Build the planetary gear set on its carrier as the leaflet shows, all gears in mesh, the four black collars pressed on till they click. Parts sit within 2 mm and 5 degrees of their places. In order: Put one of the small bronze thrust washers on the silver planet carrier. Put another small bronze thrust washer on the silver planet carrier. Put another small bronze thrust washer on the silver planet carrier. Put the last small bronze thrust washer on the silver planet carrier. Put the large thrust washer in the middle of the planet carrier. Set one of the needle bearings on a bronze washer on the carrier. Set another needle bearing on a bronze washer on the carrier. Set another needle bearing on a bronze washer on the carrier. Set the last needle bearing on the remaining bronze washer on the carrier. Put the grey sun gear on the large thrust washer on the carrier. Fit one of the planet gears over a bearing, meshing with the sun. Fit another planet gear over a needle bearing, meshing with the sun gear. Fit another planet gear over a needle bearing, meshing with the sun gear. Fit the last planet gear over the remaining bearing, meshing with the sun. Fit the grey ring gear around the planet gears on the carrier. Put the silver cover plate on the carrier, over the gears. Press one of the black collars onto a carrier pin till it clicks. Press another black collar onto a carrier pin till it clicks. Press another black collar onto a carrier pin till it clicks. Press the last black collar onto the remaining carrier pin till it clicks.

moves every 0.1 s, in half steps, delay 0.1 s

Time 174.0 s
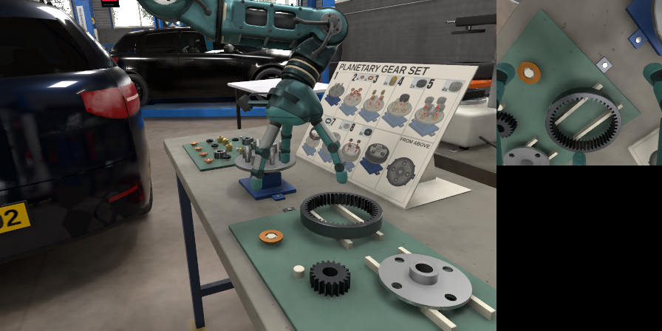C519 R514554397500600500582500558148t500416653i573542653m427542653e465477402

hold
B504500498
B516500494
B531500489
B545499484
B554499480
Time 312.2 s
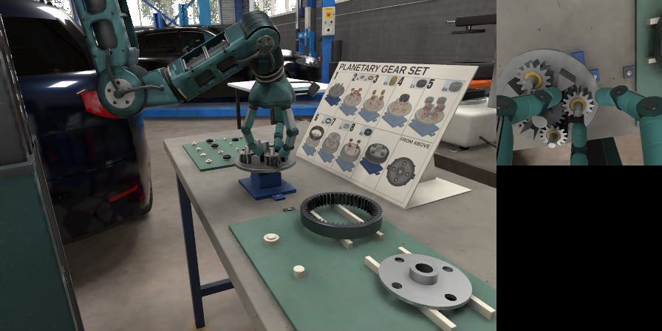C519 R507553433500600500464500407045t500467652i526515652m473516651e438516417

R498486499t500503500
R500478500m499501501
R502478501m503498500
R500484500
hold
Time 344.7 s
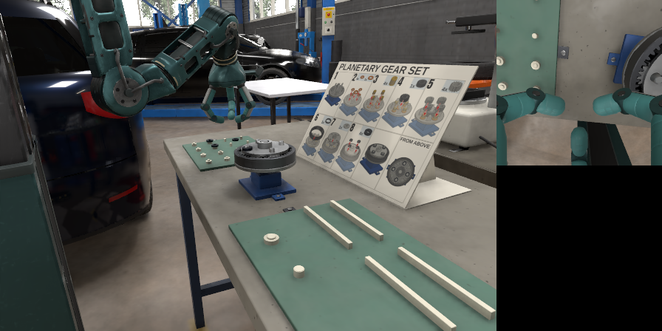C519 R482546475500600499495499400034t500475636i522512637m478513636e434516420

R469510606502494501500
R469516606502496501500
R469522606502496501500
R470528602502494501500
R471536600502494501500
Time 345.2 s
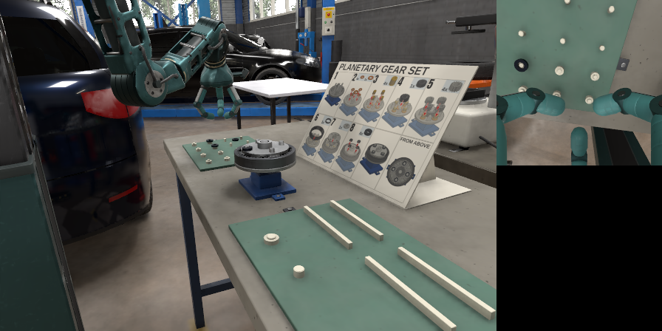C519 R473549504500600499500499400034t500475636i522512637m478513636e440514434

R473550590503496499500
R477562577503496499500
R485562552
R494550528
R499532508
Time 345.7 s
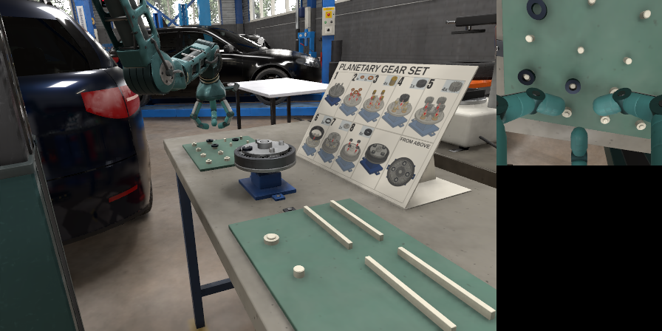C519 R466562525500600499504499400034t500475636i522512637m478513636e442510447

R502514501
hold
hold
hold
R500512500
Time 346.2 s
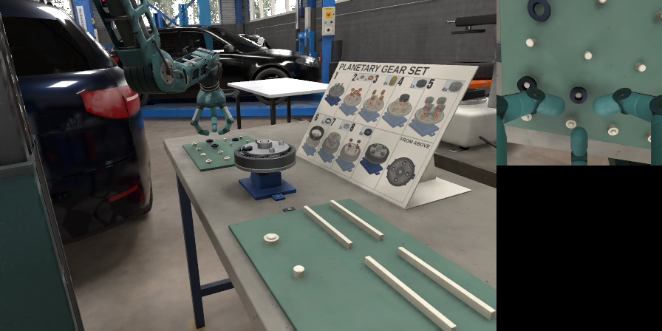C519 R465566526500600500504500400034t500475636i522512637m478513636e442510447

R498524499
R498534499
R500538500
R500534500
R500526500
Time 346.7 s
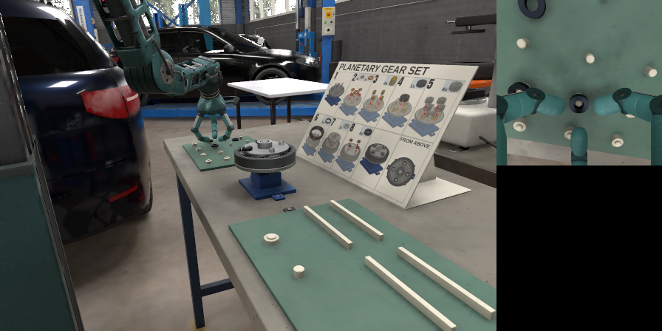C519 R465573526500600500504500400034t500475636i522512637m478513636e442510448

R500514500
hold
hold
Rt500504501i497498500m502499501
Rt500506501i495497500m504498501
R500502500t500506500m504498500
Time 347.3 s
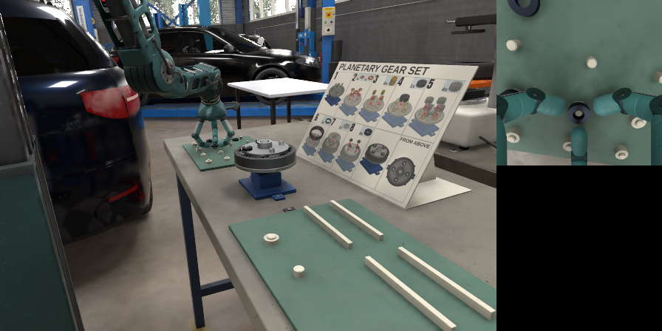C519 R465576526500600500504500400033t500475636i521512637m478513636e442510448

Rt500504500i495497500m505497500
R500500500t500503500i495497500m505497500
Rt500503500i495497500m505497500
Rt500499499i499499499m501500499
Rt500505496i492495494m508495494
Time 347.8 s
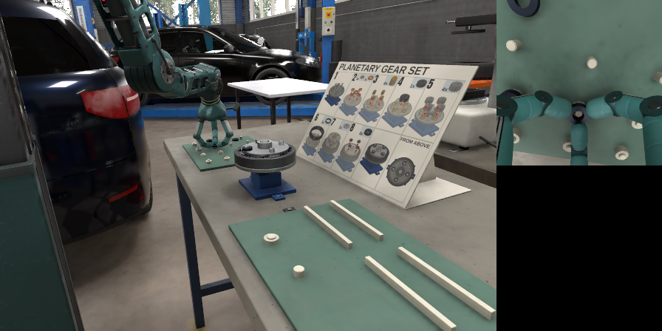C519 R465577526500600500504500400019t500482637i515509638m484509637e442510448

Rt500511492i485491487m515491487
Rt500515489i480489482m520489483
R500498500t500512492i485491487m516491487
R501482496t500510493i486492489m514492489
R506464489
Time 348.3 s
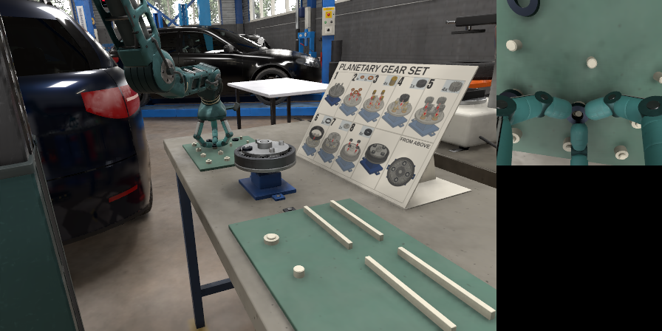C519 R465576526500600500504500400018t500482636i514508636m485509636e442510448

R518448464
R529442434
R538444416t500511492i486491488m515491488
R541454408t500512491i484490486m517490486
R544462405497498501500t500514490i482489484m519489484
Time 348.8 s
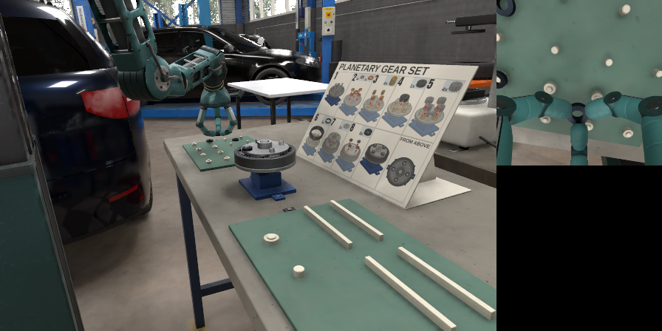C519 R471564515500600501504501400018t500482636i514508636m485509636e441513438

R545466404i481489483m519488483
R545470404m519488483
R545472402m519488483
R546476400
R547478398
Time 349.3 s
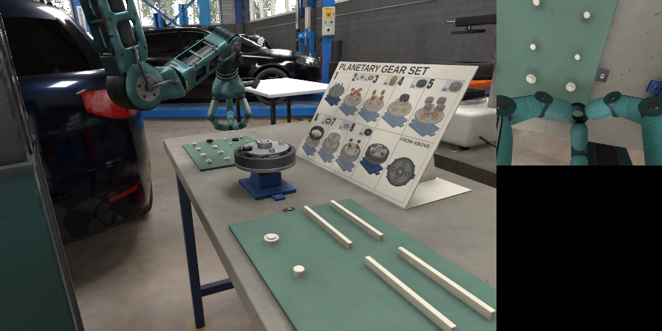C519 R482554489500600501505501400018t500482636i514508636m485509636e439516426

R547482398
R548484401
R547490404
R542498411
R530506437
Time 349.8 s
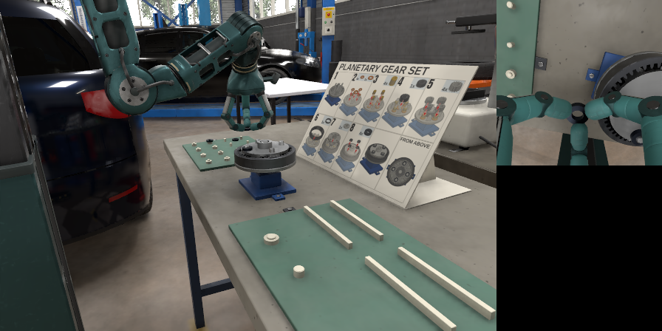C519 R495550463500600501504501400018t500482636i514508636m485509636e439516421

R519512462
R511510483t500513491i483489486m518489485
R504504495t500510493i487491489m514491489
Ri487491489m514491489
Ri487491489m514491489
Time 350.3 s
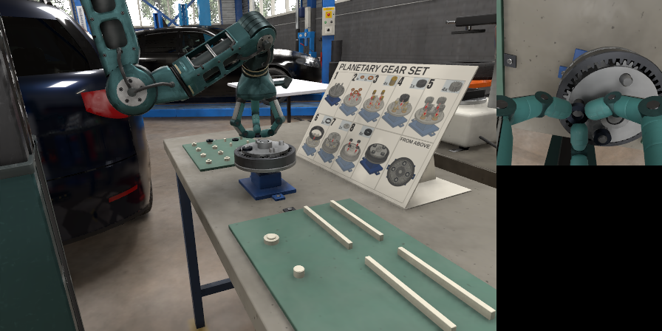C519 R499551453500600500505500400018t500482636i514508636m485509636e440516420

Ri487491489m514490489
R500502500i487491489m514490489
R503504499i487491489m514490489
R503510499i487491489m514490489
R500514500i487491489m514490489
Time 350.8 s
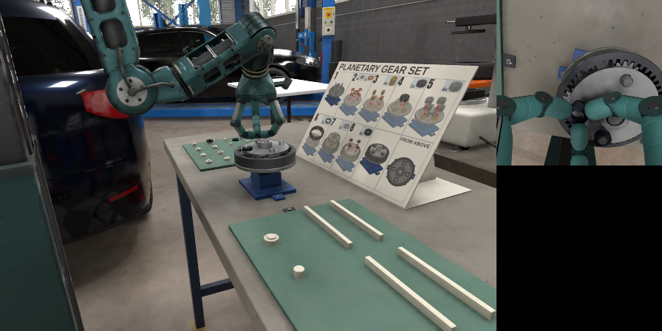C519 R500552453500600500505500400018t500482636i514508636m485509636e440516420

R500514500i487491489m514490489
R500512500i487491489m514490489
R500516500i487491489m514490489
R500520500i487491490m514490489
R500522500t500511493i486491489m515489488
